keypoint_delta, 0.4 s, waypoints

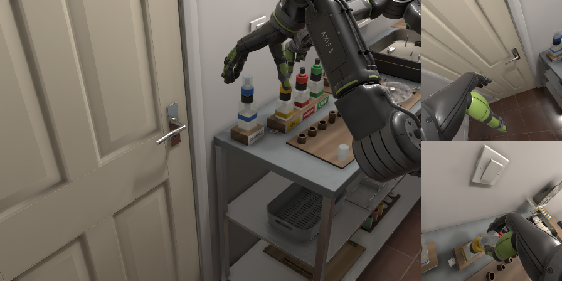R 235 614 1365, -9 99 9, 6 -9 99, 26, tips 15 27 124, 24 68 125, 5 68 125, -10 43 56, -22 42 51. L 84 389 825, 1 100 0, 86 0 -51, 96, tips 15 12 123, 21 -106 124, 4 -106 125, -13 -107 122, -28 -104 102. Base. Camera 831, -2 54 84, 100 4 0

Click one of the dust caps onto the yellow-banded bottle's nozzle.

R501522500499498516497500487t503528490i498485496m500488496r500500500l501499501 L501500500 B500500500
